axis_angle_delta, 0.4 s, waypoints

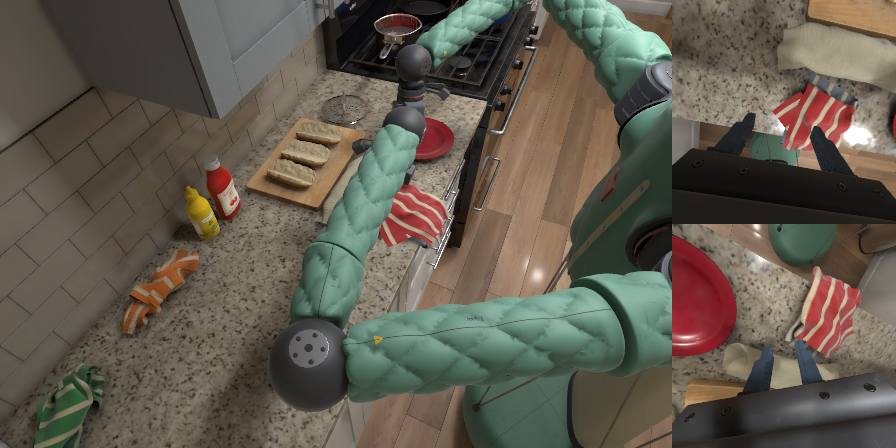R 601 -251 581, -4 24 -97, -46 86 24, 31. L 597 -13 610, 17 -3 -98, -15 -99 0, 77. Base. Camera 411 681 1366, 27 -58 -76, -94 -33 -8

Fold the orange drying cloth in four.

right position: 0.3 -0.1 0.7; rotation: -0.24 -0.30 0.92 7.2
left position: 5.3 6.4 0.6; rotation: -0.09 -0.99 0.05 0.6
base: 0.0 0.0 0.0
